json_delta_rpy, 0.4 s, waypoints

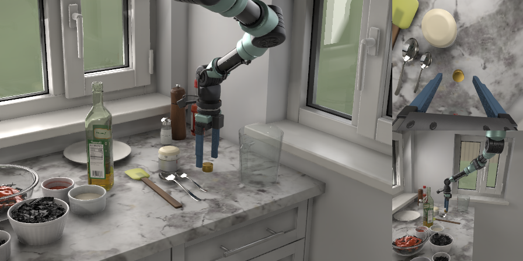R 498 22 38, 1 1 -100, 92 -39 0, 75. Camera -1191 -171 710, 94 12 -33, 14 -99 1

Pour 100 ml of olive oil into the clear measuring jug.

{"arm": {"position": {"x": -47.4, "y": 52.2, "z": 46.1}, "rotation": {"roll": 18.6, "pitch": -6.4, "yaw": 5.6}, "grip": 1.00}}
